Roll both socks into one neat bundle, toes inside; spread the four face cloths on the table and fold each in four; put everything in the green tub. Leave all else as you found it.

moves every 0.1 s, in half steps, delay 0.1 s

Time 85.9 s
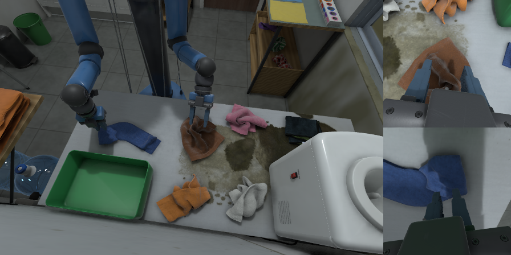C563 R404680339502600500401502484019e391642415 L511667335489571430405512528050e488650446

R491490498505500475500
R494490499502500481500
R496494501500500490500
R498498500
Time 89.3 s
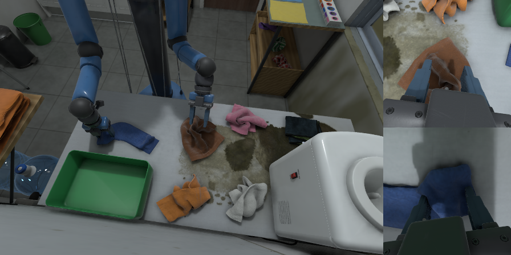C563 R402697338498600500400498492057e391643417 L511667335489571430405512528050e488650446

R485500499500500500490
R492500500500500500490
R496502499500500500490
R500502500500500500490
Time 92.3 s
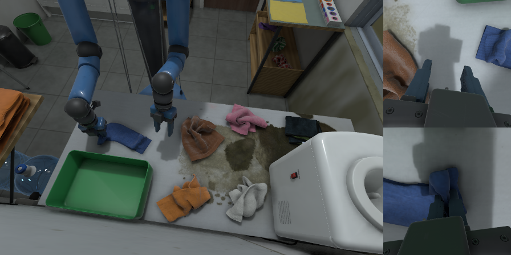C563 R399697337497600499400497492011e390643417 L472677331494594465409509540050e489650425

L419522492531508492500
L427524492526504495500
L433528493518502498500
L440538494518502498500
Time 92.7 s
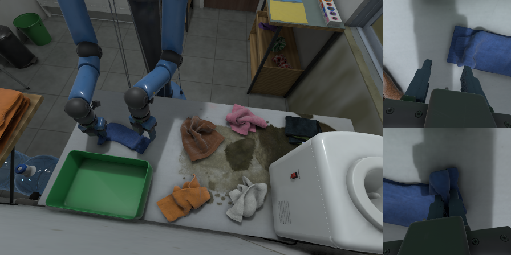C563 R399697337497600500400497492011e390643417 L452683329499599489411504545050e480645407

L448546494520500498500
L469542496514500499500
L485532499
L496528499500500500500
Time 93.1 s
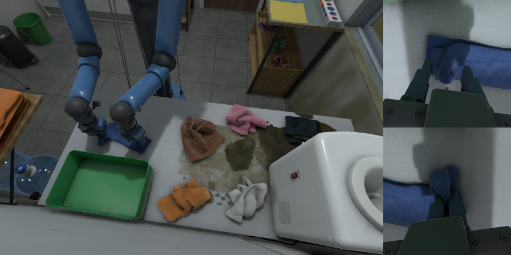C563 R399697337497600500400497492011e390643417 L443691328500600500411500546050e475642401

L500528500
L500524500
L500516500
L500508500
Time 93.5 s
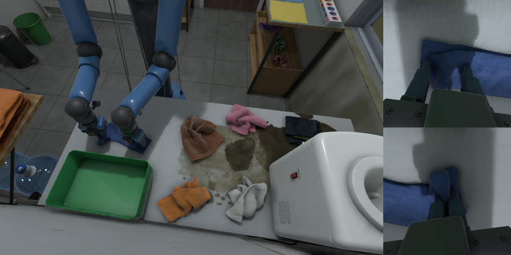C563 R399697337497600499400497492011e390643417 L443697328500600500411500546050e475641401

hold
hold
R502502500500500500510
R502502500500500500506
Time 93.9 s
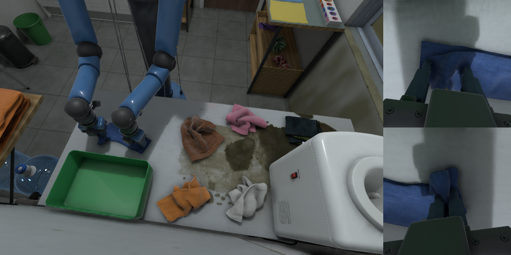C563 R399697337497600499400497492011e390643417 L443698328500600500411500546050e475642401

hold
hold
hold
hold
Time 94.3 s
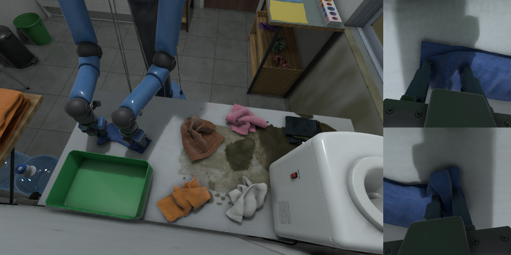C563 R399697337497600499400497492018e390643417 L443698328500600500411500546050e475642401

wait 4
L506502499
L510502498
L516502497
L520502496
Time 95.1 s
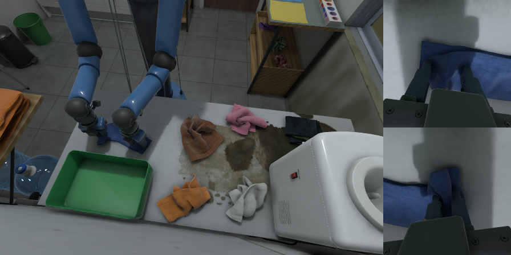C563 R399697337497600499400497492018e390643417 L444698328500600500411500546050e476642401

L522502496
L522502496
L522502496
L522502496
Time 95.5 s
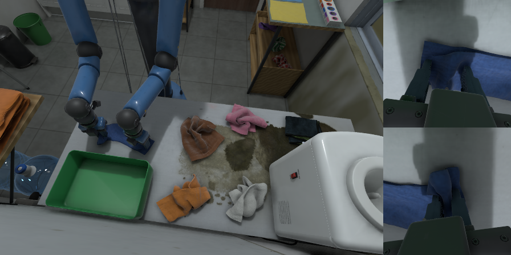C563 R399697337497600499400497492018e390643417 L448698326500600500411500546050e477642401

L521502494
L521502494
R498502500 L518502497
L514502497
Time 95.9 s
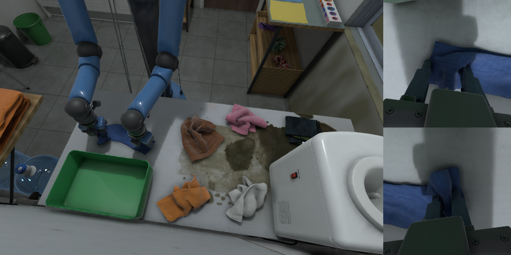C563 R399697337497600499400497492018e390643417 L452698325500600500411500546050e478642401

hold
L504502499
hold
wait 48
L506502499
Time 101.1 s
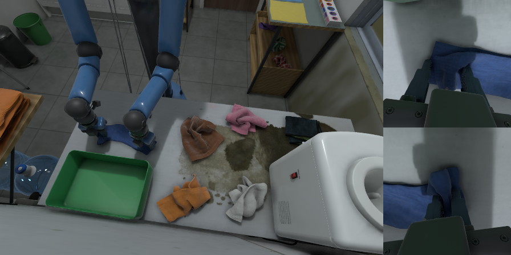C563 R399697337497600499400497492018e390643417 L453698325500600500411500546050e479642401

L510502498
L514502497
L516502497
L514504497
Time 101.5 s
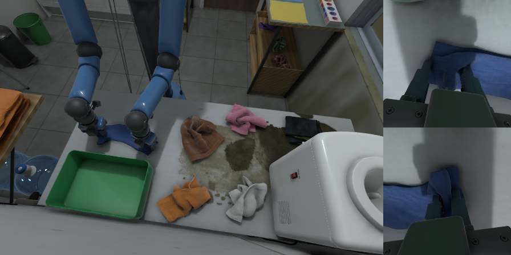C563 R399697337497600499400497492017e390643417 L455698325500600500411500546050e480642401

L510504498
L506502501
L504502501
hold
